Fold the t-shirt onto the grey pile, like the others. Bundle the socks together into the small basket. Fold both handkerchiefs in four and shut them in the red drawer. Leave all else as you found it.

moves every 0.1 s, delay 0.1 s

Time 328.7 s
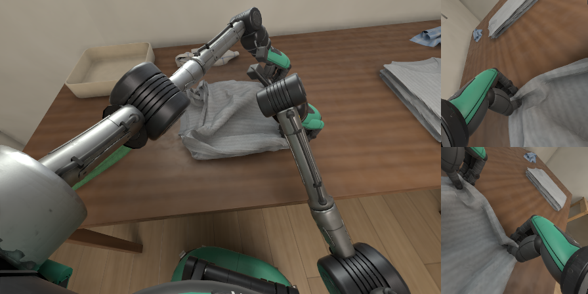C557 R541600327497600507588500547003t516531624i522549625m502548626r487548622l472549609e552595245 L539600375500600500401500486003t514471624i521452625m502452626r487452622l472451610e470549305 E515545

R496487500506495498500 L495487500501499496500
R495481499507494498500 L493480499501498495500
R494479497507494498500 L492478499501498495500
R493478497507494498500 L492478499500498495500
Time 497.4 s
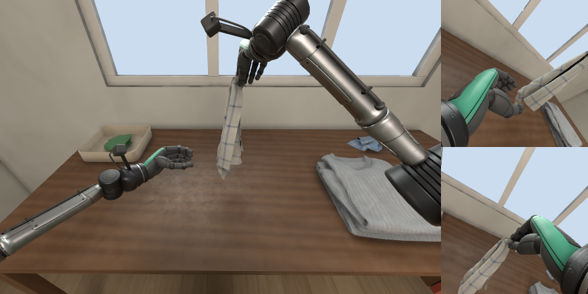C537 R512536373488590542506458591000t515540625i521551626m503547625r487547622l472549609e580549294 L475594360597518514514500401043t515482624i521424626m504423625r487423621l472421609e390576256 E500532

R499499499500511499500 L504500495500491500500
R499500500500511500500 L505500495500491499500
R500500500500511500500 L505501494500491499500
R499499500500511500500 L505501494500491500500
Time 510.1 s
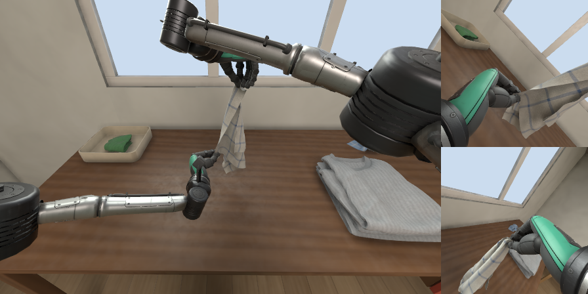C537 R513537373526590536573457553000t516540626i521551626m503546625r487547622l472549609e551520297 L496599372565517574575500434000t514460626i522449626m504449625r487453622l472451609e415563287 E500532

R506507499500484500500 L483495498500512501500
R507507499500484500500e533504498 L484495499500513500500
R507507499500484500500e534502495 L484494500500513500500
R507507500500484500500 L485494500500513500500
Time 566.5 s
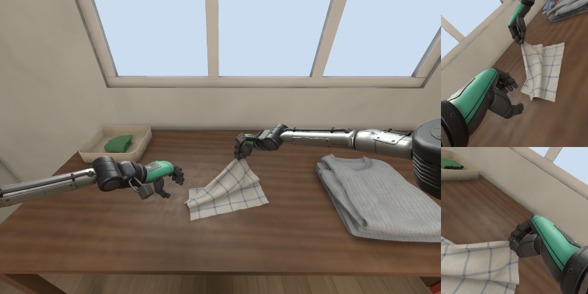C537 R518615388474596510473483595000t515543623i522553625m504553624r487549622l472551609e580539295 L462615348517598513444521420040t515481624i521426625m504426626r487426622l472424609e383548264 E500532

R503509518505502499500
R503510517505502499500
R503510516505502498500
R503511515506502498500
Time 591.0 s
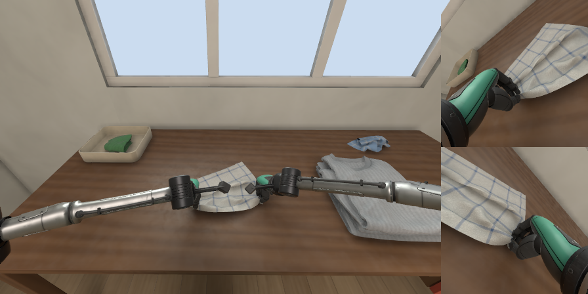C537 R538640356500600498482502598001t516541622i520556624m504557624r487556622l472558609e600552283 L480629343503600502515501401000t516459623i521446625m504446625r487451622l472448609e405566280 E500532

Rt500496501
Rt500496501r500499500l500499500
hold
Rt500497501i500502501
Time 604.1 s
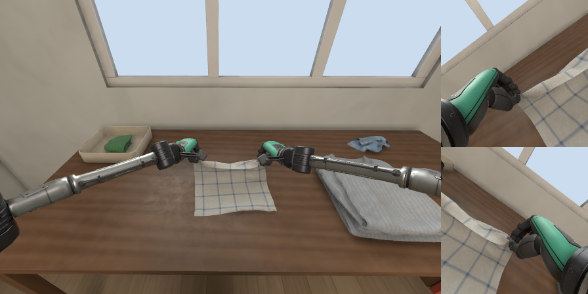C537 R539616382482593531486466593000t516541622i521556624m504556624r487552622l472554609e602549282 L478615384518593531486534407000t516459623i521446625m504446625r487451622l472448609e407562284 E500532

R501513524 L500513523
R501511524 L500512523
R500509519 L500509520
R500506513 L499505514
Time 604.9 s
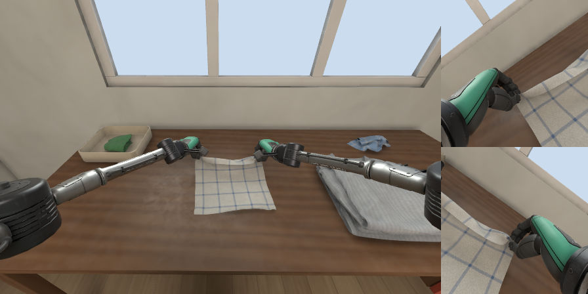C537 R539623395482593532486466593000t516541622i521556624m504556624r487552622l472554609e590552289 L478621397518593531486534407000t516459623i521446625m504446625r487451622l472448609e420563290 E500532

hold
hold
Lt501489496
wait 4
R501497497500501500500 L501496496500499500500
R501494494 L502492491500497501500
R501492490500501500500 L503489485500496501500e488498495
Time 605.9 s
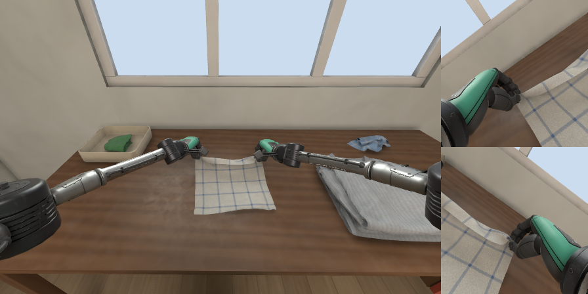C537 R539623394482593532487466593000t516541622i521556624m504556624r487552622l472554609e590552289 L478621396518593532487534407000t516459623i521446625m504446625r487451622l472448609e419563289 E500532

R502491487500502499500 L503487481500495501500e486497494
R502492485500502499500 L503488480500494501500
R502493485500502499500 L503490479500494501500
R502495485 L502493479500494501500
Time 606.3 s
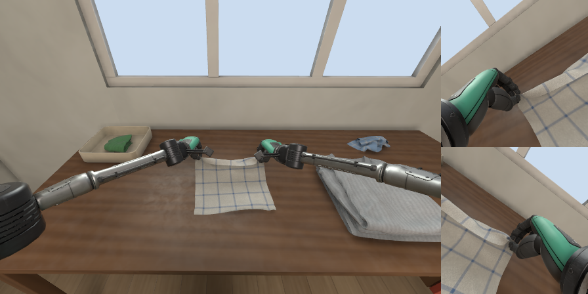C537 R540619390484593532489466593000t516541622i521556624m504556624r487552622l472554609e596552286 L479616389514593533494534406000t516459623i521446625m504446625r487451622l472448609e414563287 E500532

R501497485500501499500 L502494480500495501500
R501499484500501499500 L502498479500497501500
R501500483 L502501478
R501502481e511499491 L502502477
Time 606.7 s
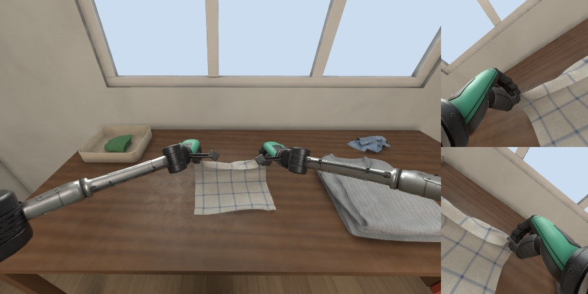C537 R541618383486593533490465593000t516541622i521556624m504556624r487552622l472554609e601552282 L479613380511593535500535406000t515459623i521446625m504446625r487451622l472448609e410565284 E500532

R501503481e510499491 L502503477499500500500e490500493
R501504481e510501490 L501505477e490501493
R501505481e510502490 L501505477e491503493
R501505481 L502507477e492504492
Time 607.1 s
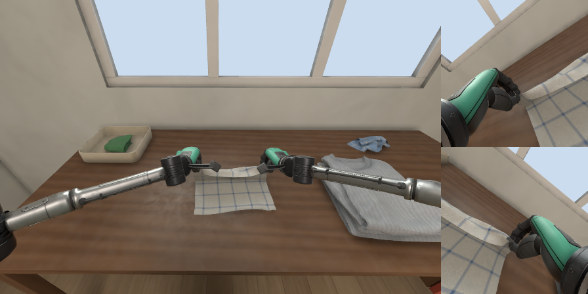C537 R541619375486593533490465593000t516541622i521556624m504556624r487552622l472554609e605552278 L480615370510593534500535406000t515459623i521446625m504446625r487451622l472448609e405566281 E500532

R501505482 L501507480e494504493
R500506484 L501508482e495504493
R500508486 L501510483e496505494
R500509488 L501511484e497505494
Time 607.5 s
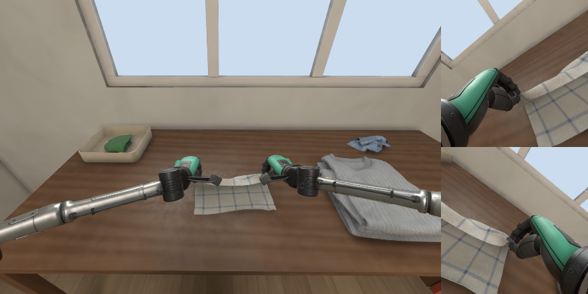C537 R542622367486593533490466593000t516541622i521556624m504556624r487552622l472554609e609553274 L481618361510593534500534406000t515459623i521446625m504446625r487451622l472448609e402568277 E500532

R501511488 L501514485e498507494
R501512489 L501517486e499508494
R501515489 L501519487e500508495
R501516491 L500521489
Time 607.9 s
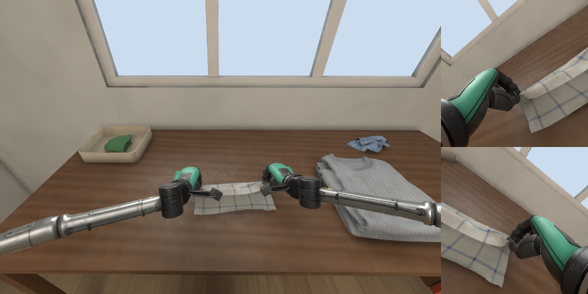C537 R542626362486593533490466593000t516541622i521556624m504556624r487552622l472554609e610555272 L481624354510593534500534406000t515459623i521446625m504446625r487451622l472448609e401570275 E500532

R500516492 L500522490
R500514494 L501519492
R500510496 L501514494
R500506497 L500507497
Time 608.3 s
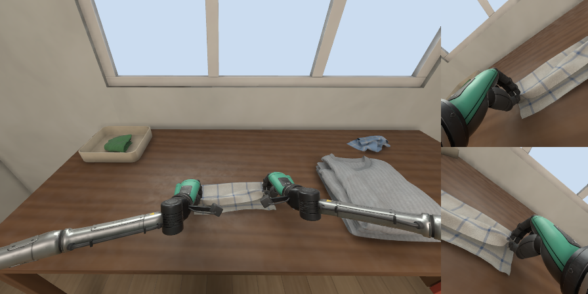C537 R542633358486593533490466593000t516541622i521556624m504556624r487552622l472554609e610559270 L481632350510594534500534406000t515459623i521446625m504446625r487451622l472448609e402574272 E500532

L500502499
hold
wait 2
L500500499
R500500498 L500500497
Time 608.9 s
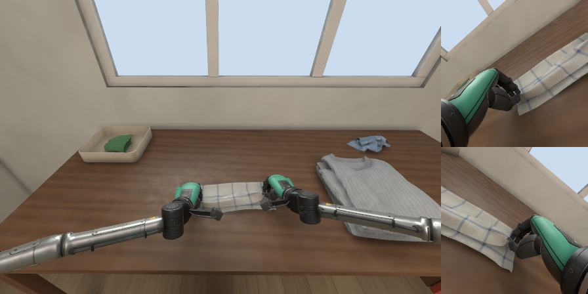C537 R542634358486593533490466594000t516541622i521556624m504556624r487552622l472554609e610560270 L481634349510593534500534406000t515459623i521446625m504446625r487451622l472448609e402575272 E500532

R500500497 L500500495
R501500496 L500500494
R501500497 L500501494
R501501497 L500501494
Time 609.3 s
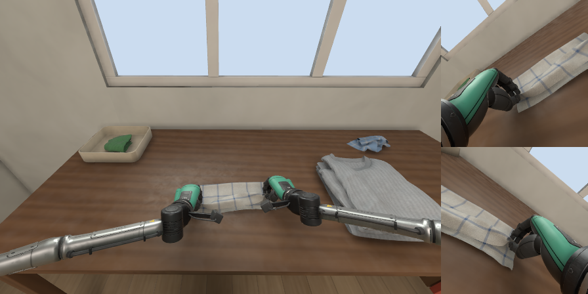C537 R542635356486593533490466594000t516541622i521556624m504556624r487552622l472554609e611560269 L481635347510593534500534406000t515459623i521446625m504446625r487451622l472448609e402575271 E500532

R501501497 L500500495
L500500497
R500499499
hold
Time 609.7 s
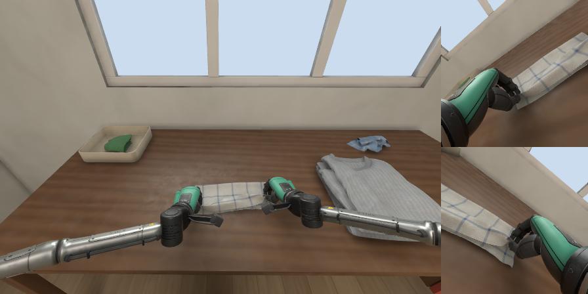C537 R543635355486593533490466594000t516541622i521556624m504556624r487552622l472554609e611560269 L481635346510593534500534406000t515459623i521446625m504446625r487451622l472448609e401576270 E500532

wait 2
Rt500505498i499497499m500499499r500502500l500502501 Lt501492497i499506498m500501499r500498500l500499500
Rt500494501i500506501m500507501r500509500l499510501 Lt501503500i500496500m500493501r500489501l498490501
Rt499482502i500516501m500515501r500521501l500519501 Lt500515501i500486500m500486500r500483501l499483501
Rt500478502i500518501m500518501r501517500l501519500 Lt500519501i500483500m500486500r500481501l500483500
Rr501510499l501512499 Li500486500m500488500r500489499
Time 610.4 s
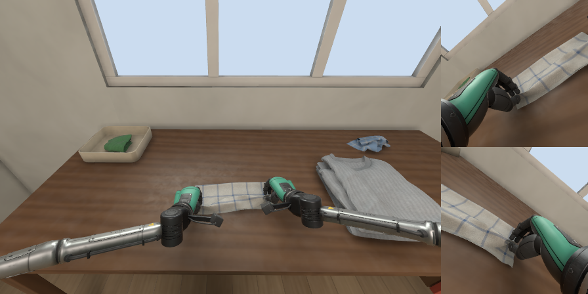C537 R543635355486593533490466594012t515535623i521562625m504563625r487562622l471564610e611560268 L481635346510594534500534406007t515463623i521442625m504440625r487442623l471439610e401576270 E500532

Rt500492500i500506500r500506499l501506499 Lr500492499l501492499
Lr500496499
hold
Rl500501500
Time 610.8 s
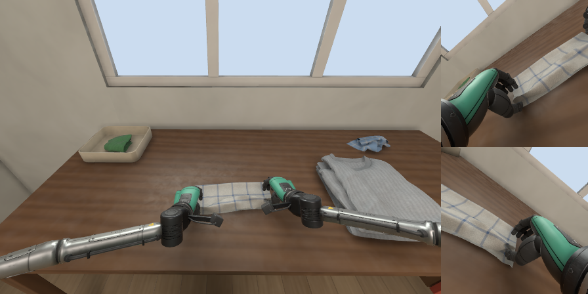C537 R543635355486593533490466594041t515519624i521575625m504575625r488574622l473577609e611560268 L481635346510593534500534406035t515478624i521428625m504428625r487428622l472426609e401576270 E500532

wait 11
R500497499 L500497499
R500493498 L500493498
R500489497 L499488497e496493502
R501486496 L499485497
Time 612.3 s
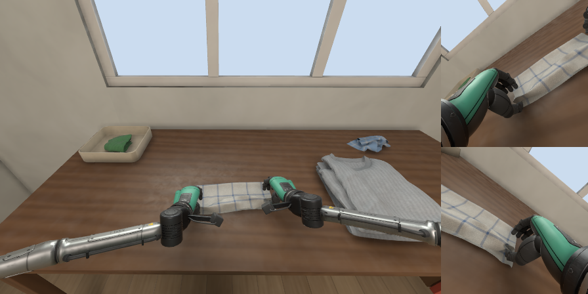C537 R543634355486593533490466594042t515519624i521575625m504575625r487575622l473578609e612559268 L481634345510594534500534406035t515478624i521428625m504428625r487427622l472425609e401575270 E500532

R501485496 L500485497
R501485497 L500486497
R500488497 L499487498
R500491498 L499491499
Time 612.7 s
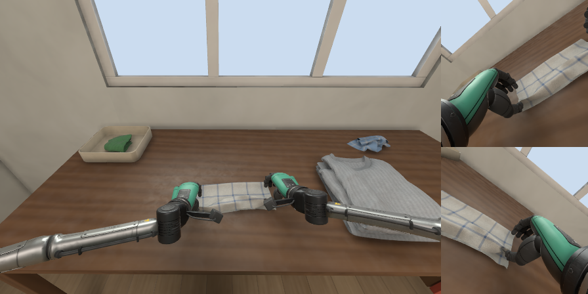C537 R543627354486593533490466593042t515519624i521575625m504575625r487575622l473578609e614556267 L481628344510593534500534406035t515478624i521428625m504428625r487427622l472425609e399573270 E500532

R501495499 L500495499
hold
hold
hold
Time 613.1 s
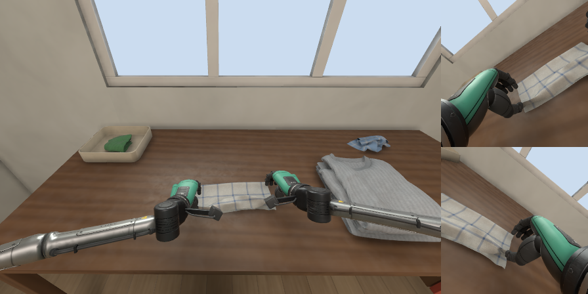C537 R543625353486593533490466594042t515519624i521575625m504575625r487575622l473578609e615555266 L481625344510593534500534406035t515478624i521428625m504428625r487427622l472425609e398572270 E500532

R498500501498501499500t500498500i500501500m500501500r500502500l500502500 L503501503498499501500t500505500i500496500m500495500r500495500l500495500
R497500502496501498500e495494509 L507501506496499501500
R495501504493501498500i500501500 L511501509493499501500i500496500
R495503506491502497500 L513502511491498502500m500499500
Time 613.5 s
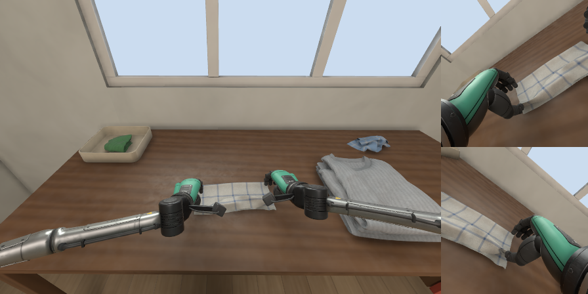C537 R542625354488595529491470595044t515517624i521576625m504576625r487577621l473579609e614554268 L483626345509595530501530405043t515482624i521424625m504423625r487423622l472421609e400572272 E500532

R495505505490502496500 L514504512490498503500
R495505505490502496500 L514505511490498503500
R496505504491502496500 L512505509490498502500
R496507504491502497500 L511507508491498502500
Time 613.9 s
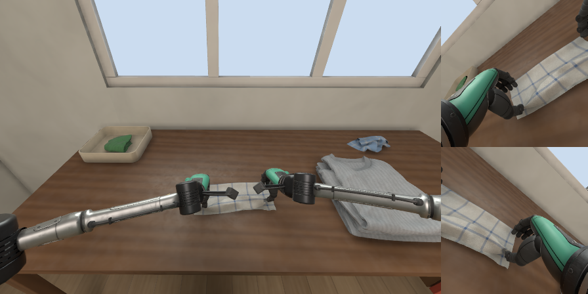C537 R540628355493599515492484598044t515517624i521576625m504576625r487577621l473579609e609552274 L489628349505599516503515401045t515483624i521423625m504423625r487423622l472421609e409572279 E500532

R496509503492501497500 L510508508492498502500
R497511503493501497500 L510510507493499502500
R498513503494501498500 L509512506494499502500e517499509
R497514502494501498500 L508514505494499501500
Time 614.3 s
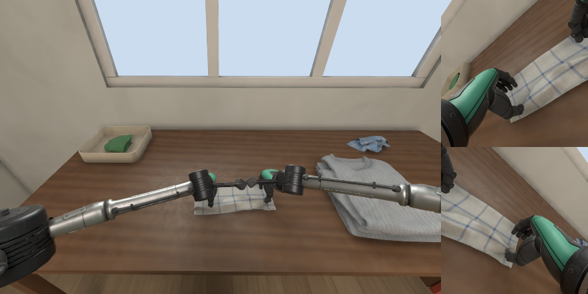C537 R539632356498600504494496600044t515517624i521576625m504576625r487577621l473579609e604552279 L493632352501600504505503400045t515483624i521423625m504423625r487423622l472421609e417573284 E500532

R498513502495501498500e489500509 L506512504495500501500
R499510501496500499500 L504509502496500501500
L502504501
hold
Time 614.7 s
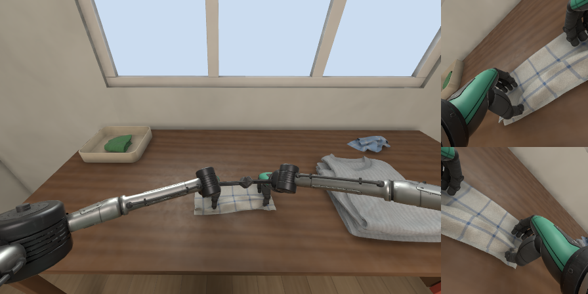C537 R539638357500600497494503600044t515517624i521576625m504576625r487577621l473579609e600552283 L495637353500600496505496400045t515483624i521423625m504423625r487423622l472421609e423573286 E500532

hold
R500500500
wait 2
L499500500
hold
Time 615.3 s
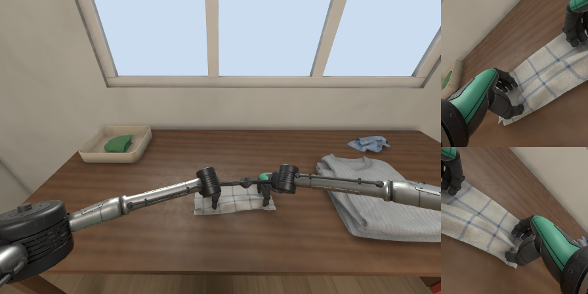C537 R539638357500600497494503600044t515517624i521576625m504576625r487577621l473579609e600553283 L495637354500600497505497400045t515483624i521423625m504423625r487423622l472421609e424573286 E500532

hold
hold
R500499498 L500500498
R500499495 L500500496
R500500492 L500499493
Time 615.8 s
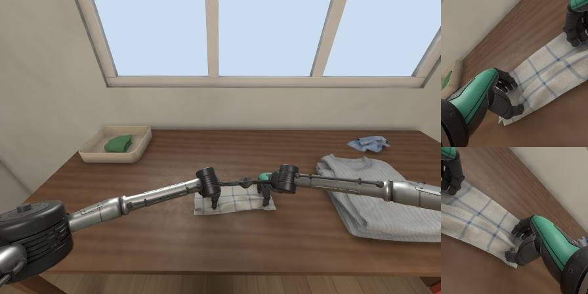C537 R539638356500600497494503600044t515517624i521576625m504576625r487577621l473579609e600553283 L495637353500600497505497400045t515483624i521423625m504423625r487423622l472421609e423573286 E500532

R500500490 L500499491
R500500490 L501500490
R501499490 L501500490
R501499490 L500500490
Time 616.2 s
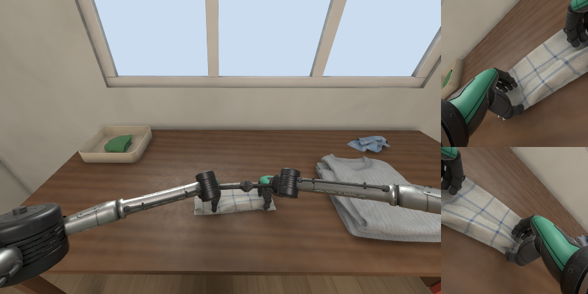C537 R539638353500600497494503600044t515517624i521576625m504576625r487577621l473579609e602553281 L495637350500600497505497400045t515483624i521423625m504423625r487423622l472421609e422574285 E500532

R501500489 L500500489
R501500489 L500500489
R500500489 L500499490
R500500490 L501499490
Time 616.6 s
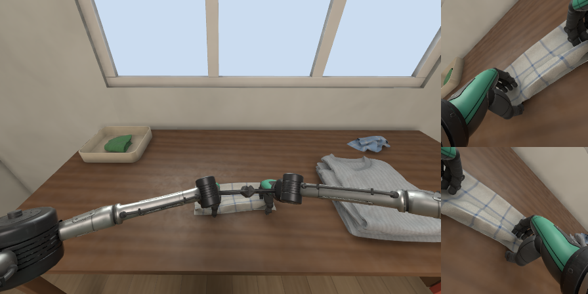C537 R539638348500600497494503600044t515517624i521576625m504576625r487577621l473579609e604553279 L495637345500600497505497400045t515483624i521423625m504423625r487423622l472421609e420575284 E500532

R500500490 L501500490
R501500489 L500500490
R501500489 L500500490
R500500489 L500500490
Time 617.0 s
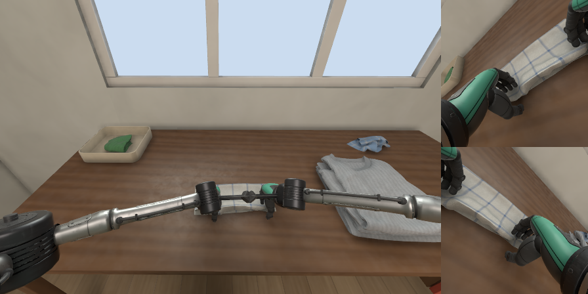C537 R539638344500600497494503600044t515517624i521576625m504576625r487577621l473579609e606553277 L495637341500600497505497400045t515483624i521423625m504423625r487423622l472421609e419575283 E500532

R500500490 L501500490e497499500
R500500492e502497499 L501499492
R501500494 L500499495
L500500497
